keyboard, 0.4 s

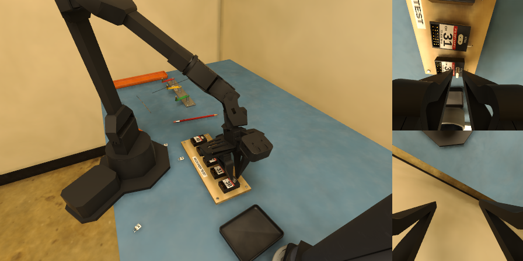R 712 253 124, -1 100 3, -82 -2 58, 66. L 75 409 341, 9 96 -25, 91 2 41, 15. Camera 452, -3 61 79, 100 5 0

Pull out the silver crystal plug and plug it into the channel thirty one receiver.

L> x15
